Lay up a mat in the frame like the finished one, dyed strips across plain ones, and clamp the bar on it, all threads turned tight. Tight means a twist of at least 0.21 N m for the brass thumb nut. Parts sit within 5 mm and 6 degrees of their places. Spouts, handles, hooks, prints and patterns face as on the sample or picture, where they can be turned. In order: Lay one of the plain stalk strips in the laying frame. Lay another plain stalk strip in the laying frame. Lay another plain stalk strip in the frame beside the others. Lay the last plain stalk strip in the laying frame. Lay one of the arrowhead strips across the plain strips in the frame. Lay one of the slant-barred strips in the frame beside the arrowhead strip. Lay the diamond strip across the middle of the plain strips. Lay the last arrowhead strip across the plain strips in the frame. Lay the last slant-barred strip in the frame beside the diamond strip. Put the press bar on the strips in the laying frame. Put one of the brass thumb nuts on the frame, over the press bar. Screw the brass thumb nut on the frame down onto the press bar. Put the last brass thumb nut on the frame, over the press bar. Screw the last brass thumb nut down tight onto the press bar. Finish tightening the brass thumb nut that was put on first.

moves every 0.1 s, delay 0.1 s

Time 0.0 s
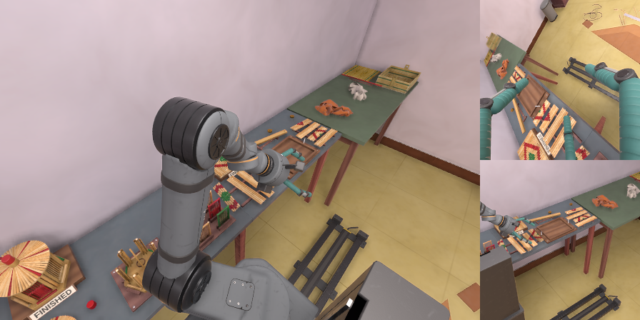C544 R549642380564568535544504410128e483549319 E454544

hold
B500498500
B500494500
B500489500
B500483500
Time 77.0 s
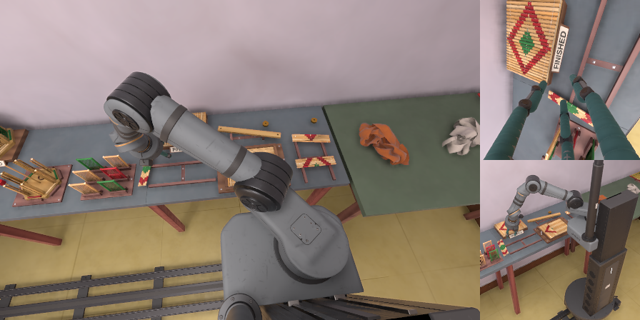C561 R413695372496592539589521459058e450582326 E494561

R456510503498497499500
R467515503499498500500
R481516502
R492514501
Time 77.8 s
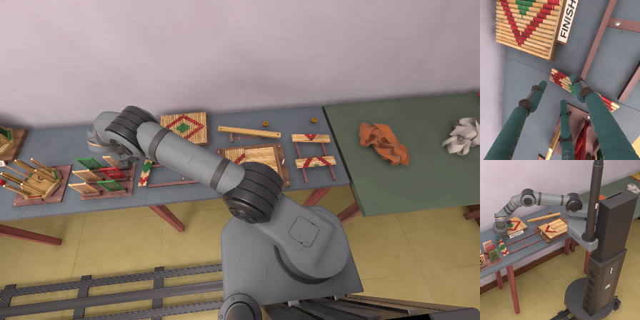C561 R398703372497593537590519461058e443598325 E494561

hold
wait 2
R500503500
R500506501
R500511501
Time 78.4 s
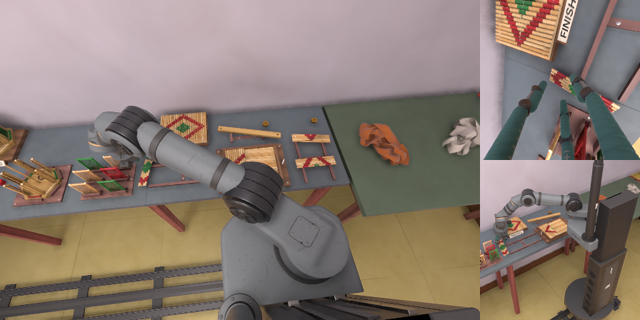C561 R398704373497593537590519461058e443599325 E494561

R500514500
R500516500
R498515500
R495511501
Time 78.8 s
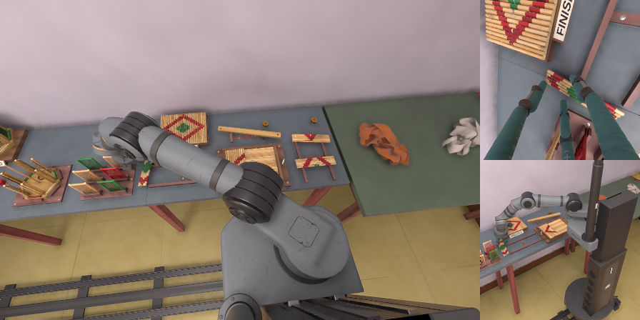C561 R398711373497593537590519461058e442605325 E494561

R492506500
R493502500
R494500500
hold
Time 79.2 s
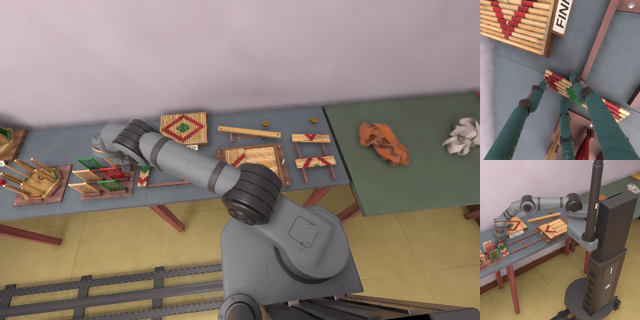C561 R395712373497593537590519461058e441610324 E494561

hold
hold
R500502500500501500500
R500505500500502500500
R500504500500502500500
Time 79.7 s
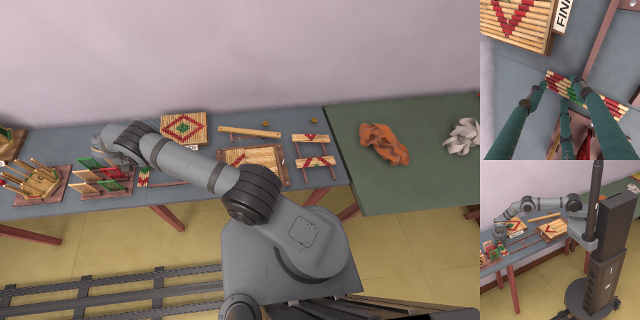C561 R395712373497593537590519460058e441611324 E494561

hold
hold
hold
R499503500500500500490
R499503500500500500490
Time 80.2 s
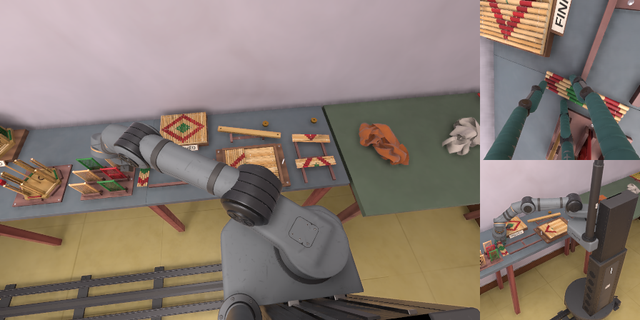C561 R395713373498593537589519459058e441612324 E494561

R500503500500501500490
R500503500501501500490
hold
hold
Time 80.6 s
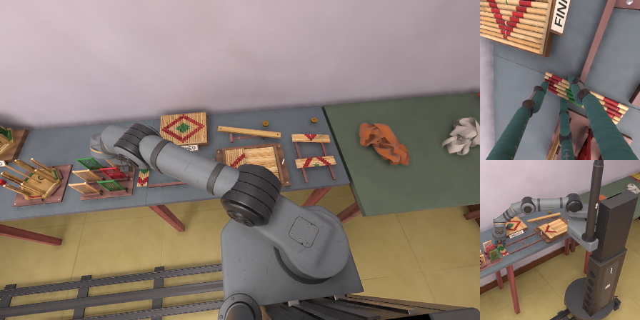C561 R395713373498593538589519459050e440612324 E494561

R500503501500500500500
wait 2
R500497501
R500490501
R501478500
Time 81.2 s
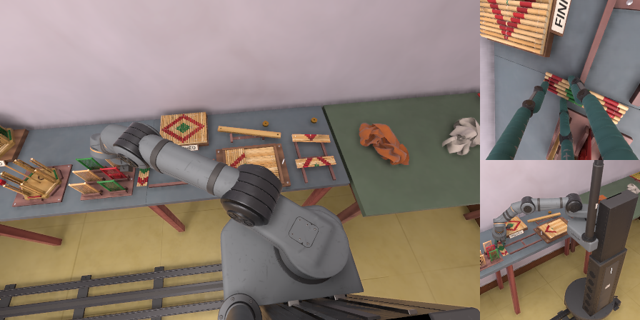C561 R395711373498593538589519459050e441610324 E494561

R506469500
R519466500
R533469500
R545479501
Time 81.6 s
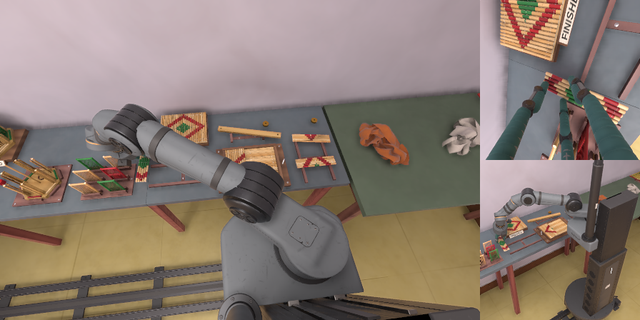C561 R402698373497592538589520459050e445591325 E494561

R552490501499499499500
R555498500
R555501499
R555502499
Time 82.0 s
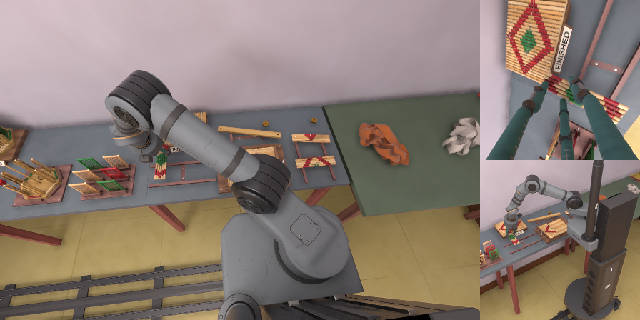C561 R424695373496592538590520461050e456577330 E494561

R555501499500500499500
R556501500
R556501500499500500500
R555501500499499500500
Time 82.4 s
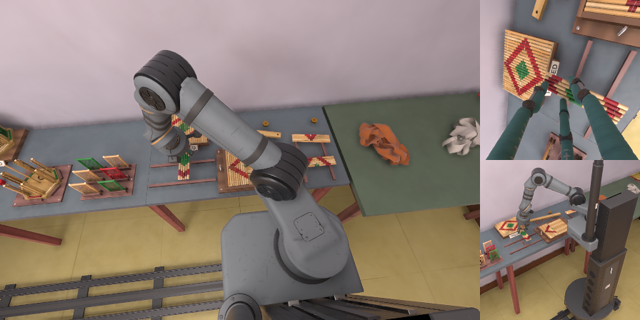C561 R448695374496592538590520461050e471572335 E494561

R554501500
R553501500
R553501500499500499500
R554500500
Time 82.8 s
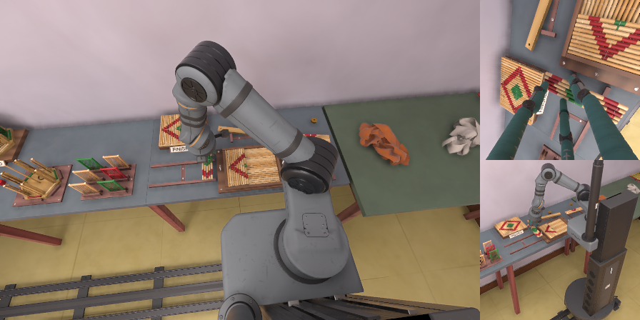C561 R471695374496592538590520462050e489570337 E494561

R554500501499499500500
R554500501
R554501500
R553501500e541499502
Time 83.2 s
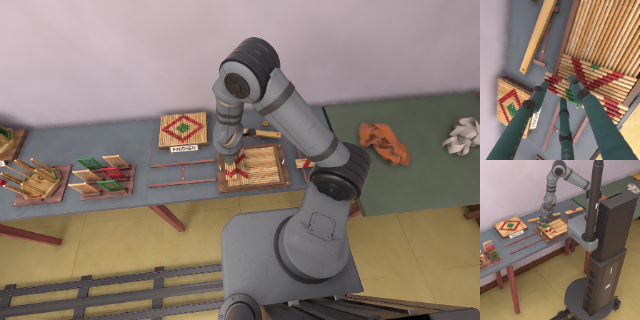C561 R494695374495593538591520463050e509570338 E494561

R551502501500500499500
R544505501
R536509500
R522511500500500500500
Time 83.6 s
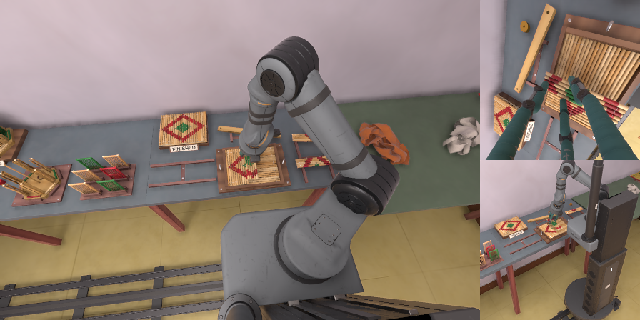C561 R513697374496593538591519463050e524570338 E494561

R510511500
R503507500
R500503500
hold
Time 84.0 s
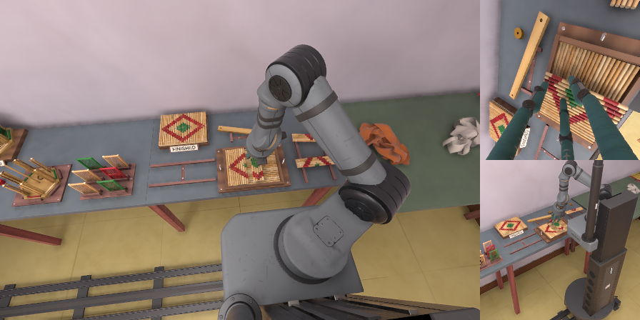C561 R515700374496593538591519464050e526573339 E494561

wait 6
R501500501
hold
hold
hold
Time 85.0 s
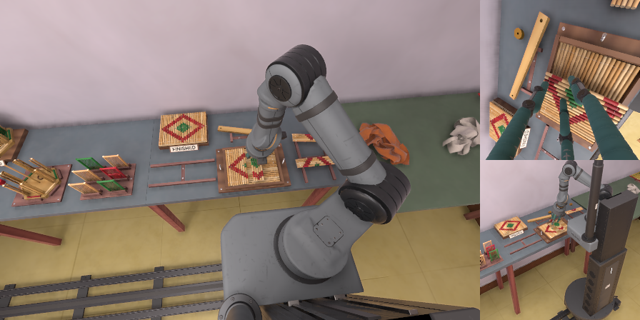C561 R516700374496593538591519463050e526573339 E494561

R500502500
R501505501
R502509502
R502512501499499501500
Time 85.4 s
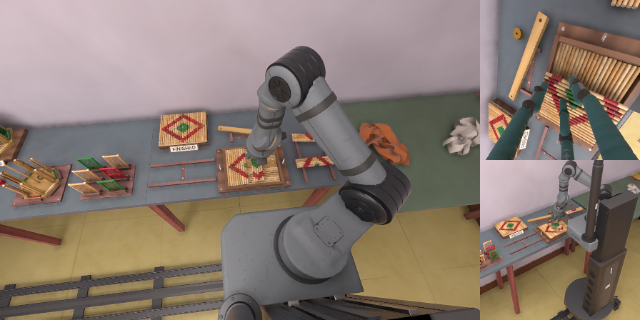C561 R516702375496593538591519463050e526575340 E494561

R500512501
R500509500e502509500
R500506500
R501504500500500500510e503505497
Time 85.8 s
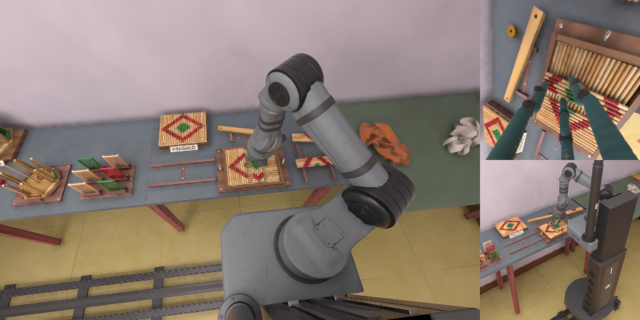C561 R516706375495593537591519464050e527579340 E494561

R500501501500500500505e503502497
R500500500
hold
R500500498500501500500
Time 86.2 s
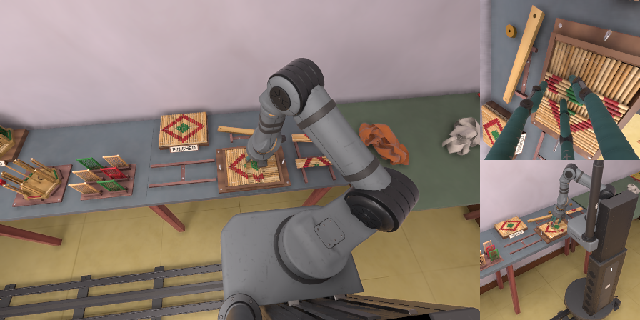C561 R516707375495593537591519464055e528580339 E494561

R503498489504506503500
R505496481509510507500
R505495485511512509500
R503496495510512509500
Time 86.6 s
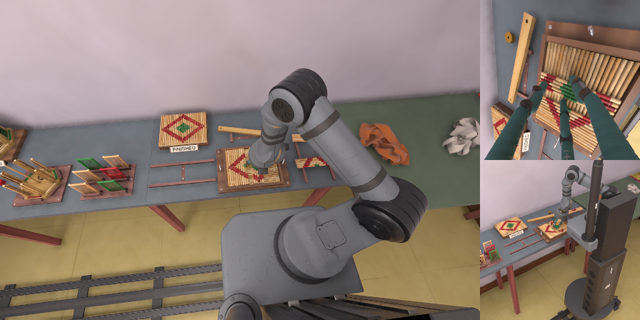C561 R518705370492588547584531455055e528582331 E494561

R502498502510512509500
R503498501509512508500
R502497499506507505500
R500499500
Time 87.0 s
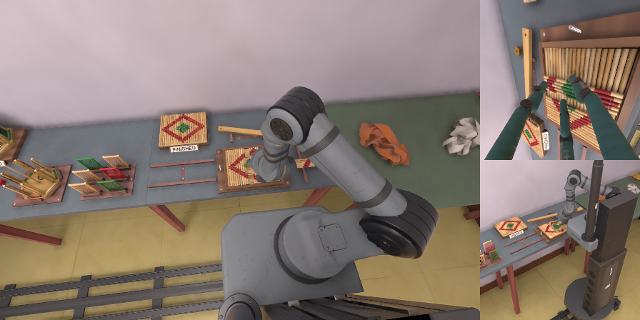C561 R519704370491580559572546448055e527586325 E494561

R496501501
R492501500
R490500499
R490500498
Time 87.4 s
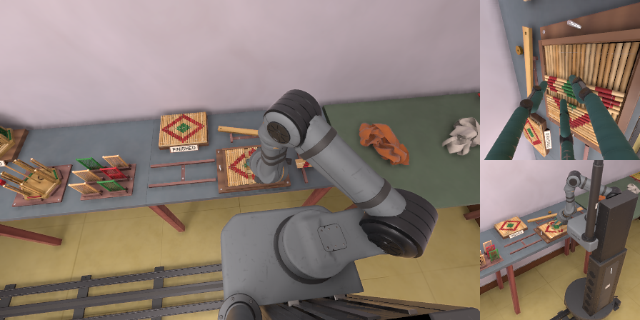C561 R516704370491580559572546448055e525586324 E494561

R492500499
R495500500
R498500500
hold
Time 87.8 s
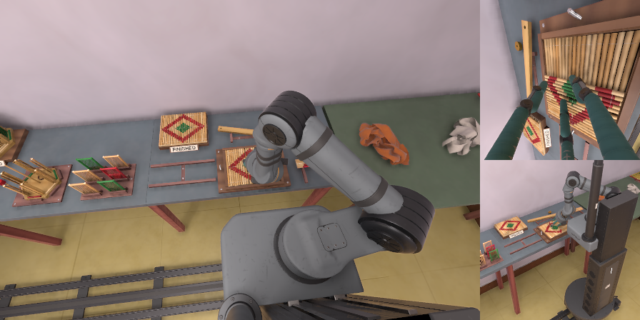C561 R514705369491580559572546448055e523586323 E494561

hold
R499500500
R498500500
R500499500
R502498500e497498505
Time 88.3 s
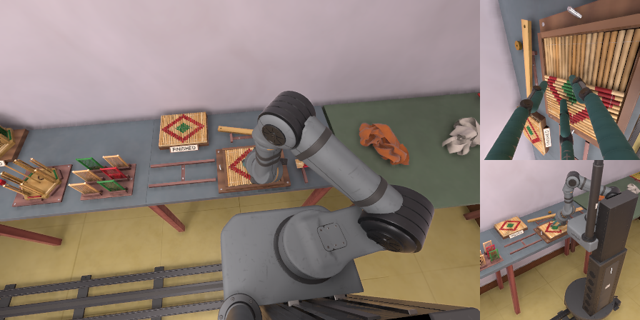C561 R513704369491580559572546448055e523586323 E494561

R503495500
R501492501
R500485500
R501482499
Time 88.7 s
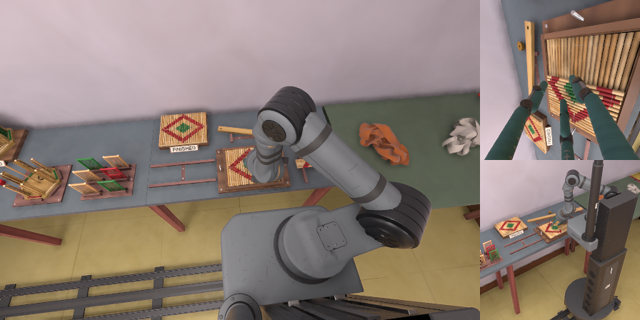C561 R514701369491580559572546448055e523582324 E494561

R500484500
R500489501
hold
hold
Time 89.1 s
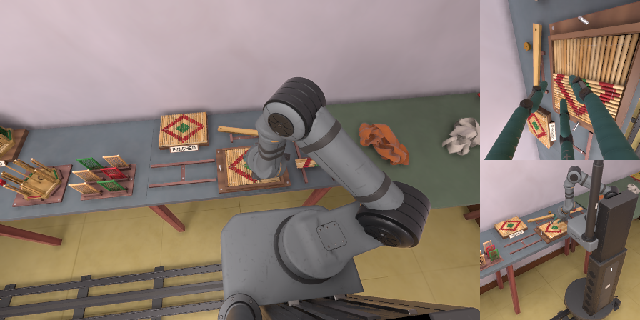C561 R514696369491580559572546448055e525577322 E494561

R500500500
hold
B500499500
B500490500
B500475500
B500462500
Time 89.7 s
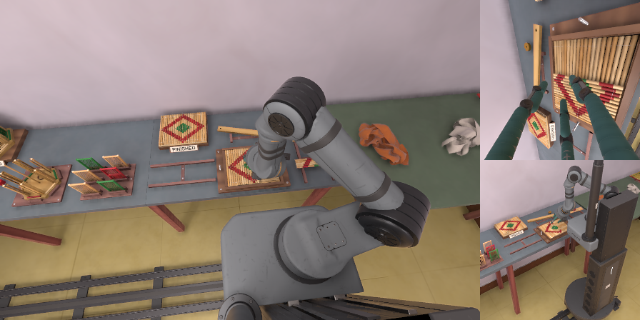C561 R515696369491580559572546448055e528577323 E494561

B500457500
B500462500
B500477500
hold
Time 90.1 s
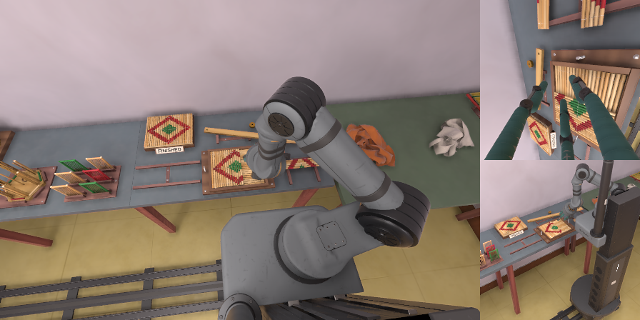C561 R513696369491580559572546448055e524578322 E494561

hold
hold
hold
hold
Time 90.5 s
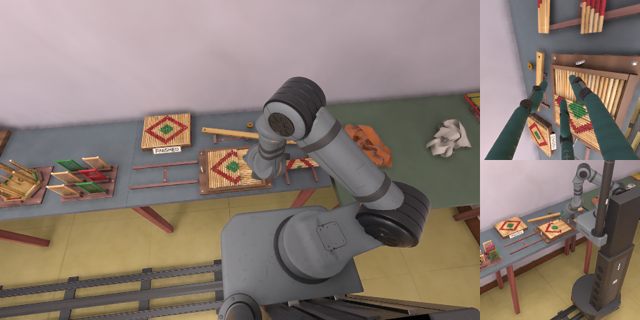C561 R514696369491580559572546448055e525577322 E494561

hold
hold
hold
hold
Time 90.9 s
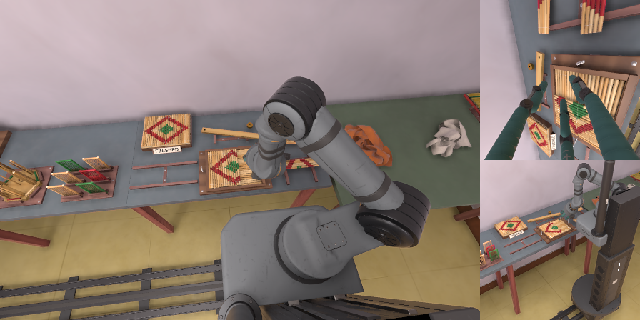C561 R514696369491580559572546448055e525577322 E494561

R505499503500501500503
R510498506500502500500
R515498509501507499500
R518499510502511498500
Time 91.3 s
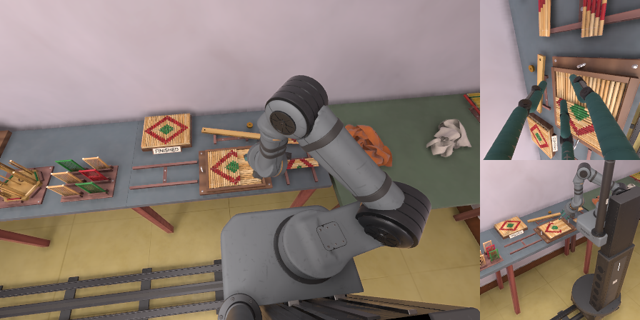C561 R517695371493580559571546446058e526577324 E494561

R519500511502515497500
R520500512502518496500
R520500512503519496500
R521500512503519496500
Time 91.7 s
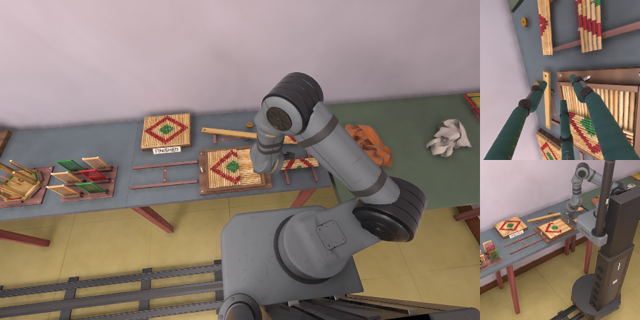C561 R525695376510578561559545433058e522579327 E494561

R521499512502519495500
R520499512501519495500
R520500512501519495500
R521500512501519495500
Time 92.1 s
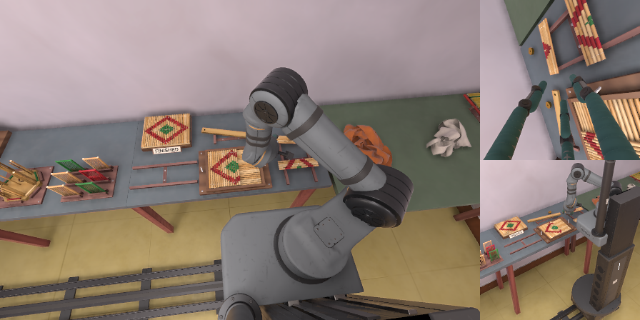C561 R534695381532576557540543420058e517581335 E494561

R520499512501519496500
R520499512501519496500
R520500512500519495500
R520500513500519495500
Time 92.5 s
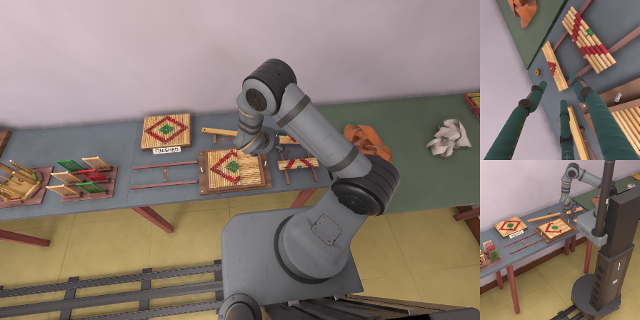C561 R543695387552573545519542411058e514584346 E494561

R519500513500518496500
R520500513500518496500
R520500513499519496500
R520500513499519496500
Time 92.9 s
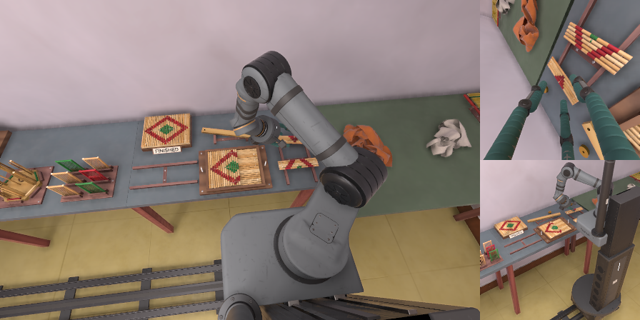C561 R552695392567569528496541409058e515588359 E494561

R520501513499518496500
R520503513498517496500
R520507513498515496500
R518511512499512497500
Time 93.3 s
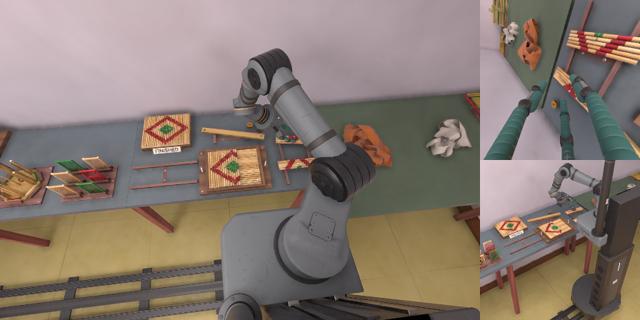C561 R561696398575566505473538412058e519597370 E494561

R513514508500507499500
R506513504
R502508501
hold
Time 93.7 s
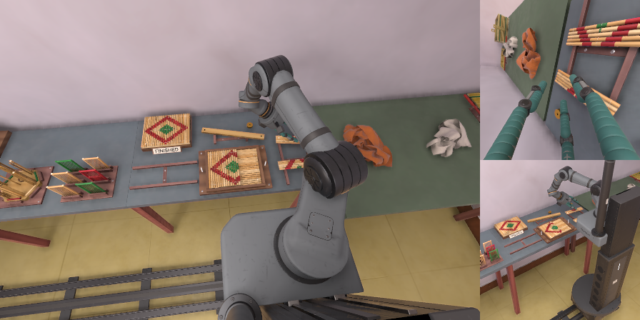C561 R565701400577564497465538414058e521603374 E494561

hold
hold
hold
R500503500
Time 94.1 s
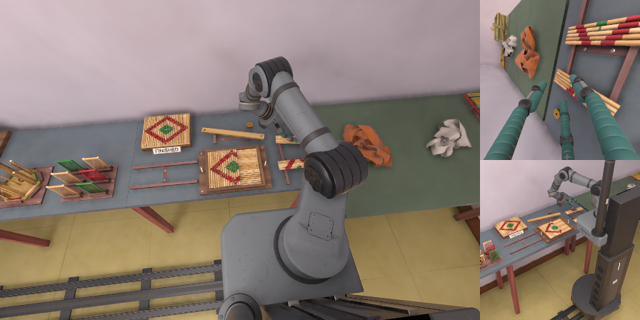C561 R565701400576564498466538414058e521603374 E494561

R499507500
R499511499501499500500
R499513499
R499513499
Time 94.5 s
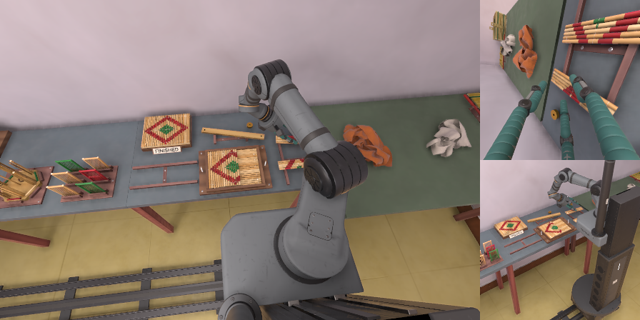C561 R565705400577564499467539414058e521607374 E494561

R499511500
R500508500
R500504500
hold
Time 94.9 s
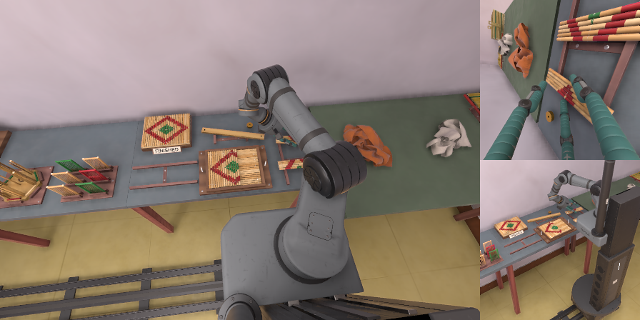C561 R565709400577564499467539414058e520610374 E494561

hold
R500501500500500500487
hold
R500500500
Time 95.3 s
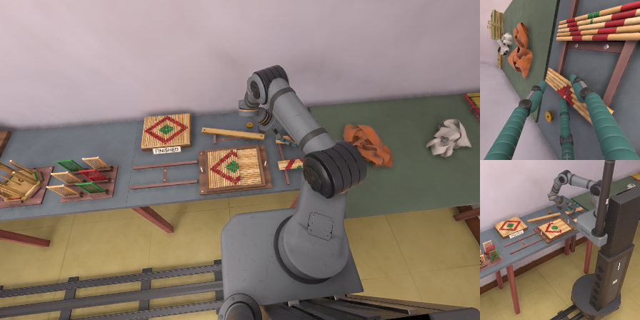C561 R565709400577564500467539414052e520610374 E494561

hold
hold
hold
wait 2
R500494500
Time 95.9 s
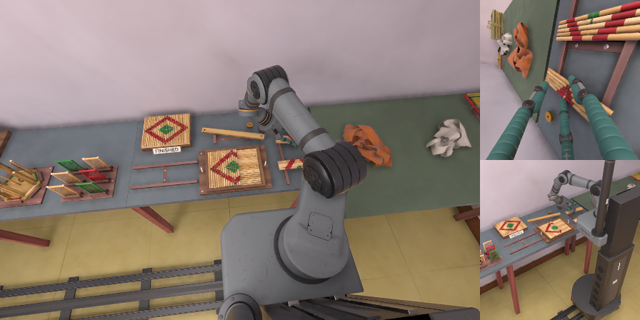C561 R565709400577564500467539414050e520610374 E494561

R499487500
R497477498500497500500
R494471495500494500500
R489475492500489500500e493472483
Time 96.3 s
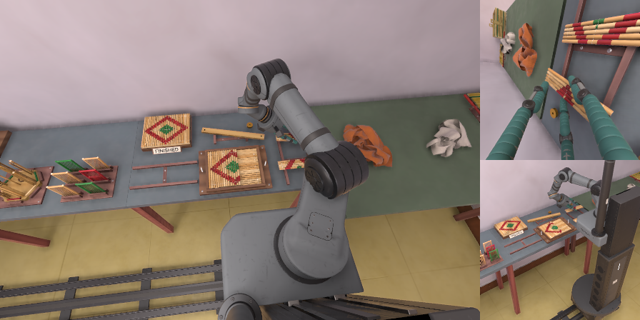C561 R563700399576565504471539413050e520600371 E494561

R485483490499485500500e490478477
R482490489499482499500
R482493487499482499500
R481495488500482500500
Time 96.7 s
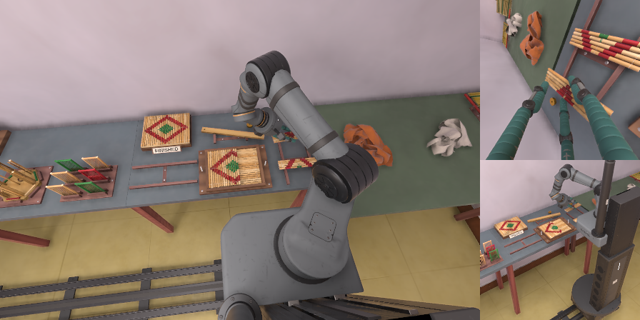C561 R556694394573564523494539408050e515591361 E494561

R481499487500482500500
R481500487500482500500
R480500488499482500500
R480500488499482499500
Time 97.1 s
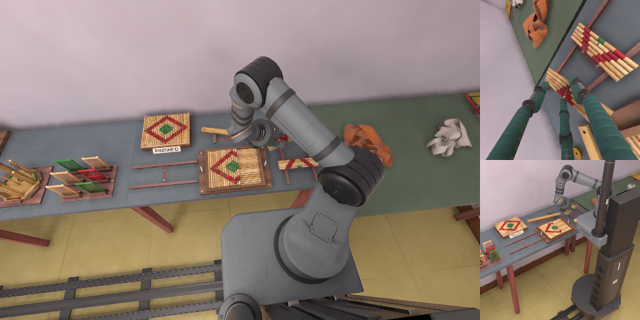C561 R547694389564564542520539410050e509588349 E494561

R481500488499482499500
R481501487500481500500
R481500487500481500500
R480500488499482500500
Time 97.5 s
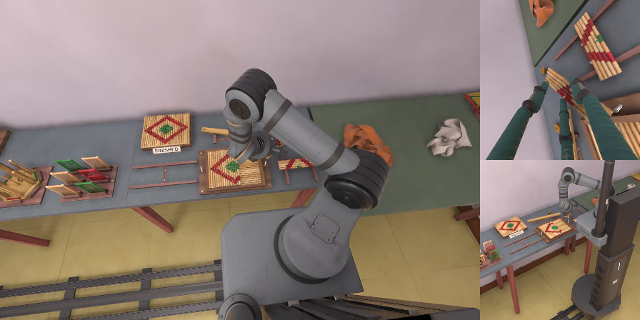C561 R539694384550564559545539420050e505588338 E494561

R480500488499482500500
R480500488500481500500
R481500487500481500500
R481500487500482500500
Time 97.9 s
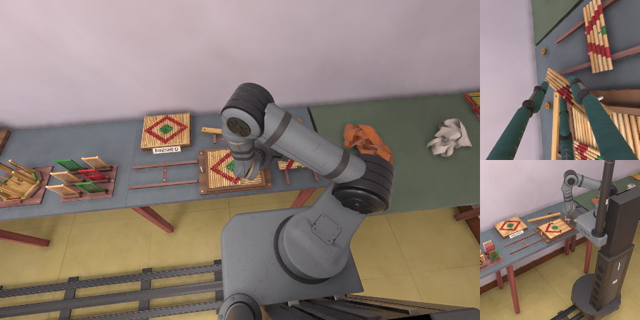C561 R530694378531564570566539435050e504587327 E494561

R480500488500482500500
R480501488500481500500
R481501488500481500500
R481501488500481500500
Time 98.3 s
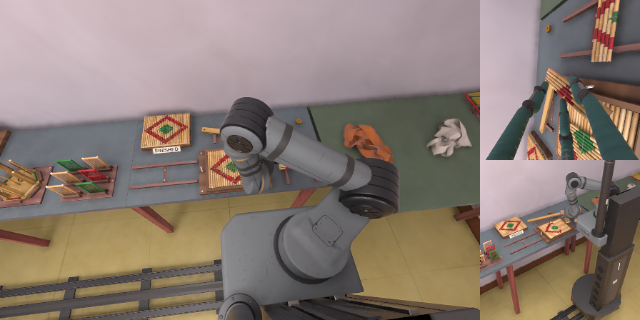C561 R521694372511564576581539456050e504588319 E494561

R480502488500482500500
R479505487500485500500
R479508487500488500500
R485510491500493500500
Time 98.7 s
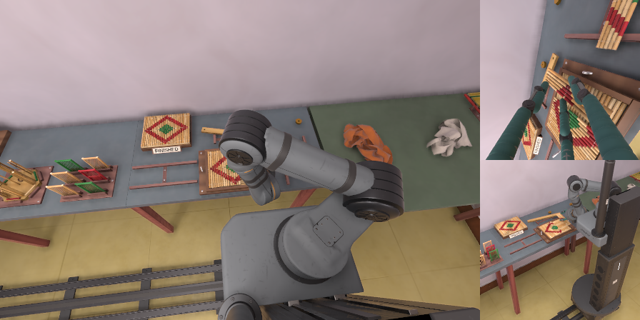C561 R512696367493564577589539476050e502592314 E494561

R492511496500497500500
R498508499
hold
R500500500
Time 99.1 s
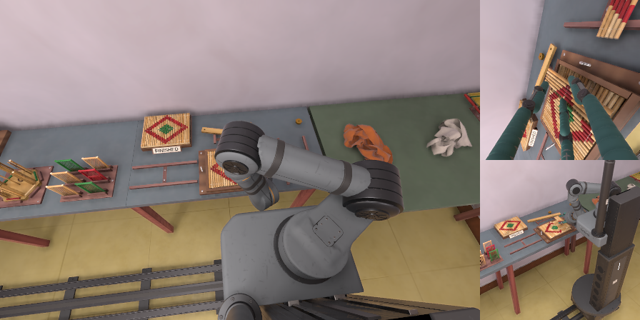C561 R511699366491564577590539478050e501595312 E494561

hold
R500500500
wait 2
R500502499499500500500
R499505499498499500500
